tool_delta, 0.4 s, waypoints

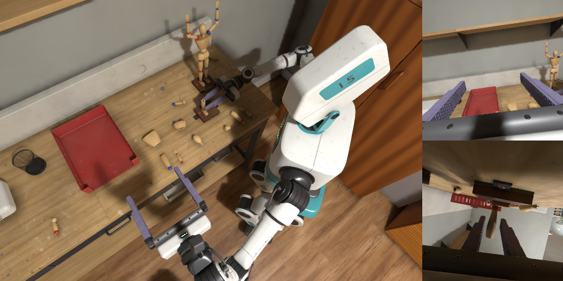R -12 968 705, -81 18 -56, 57 5 -82, 35. L -133 625 193, -57 7 82, 82 -1 57, 128. Base. Camera 1040, 2 88 47, 100 -2 0

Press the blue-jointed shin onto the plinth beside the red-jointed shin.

R496500497500499499500 L502503502498501500500 B500500500
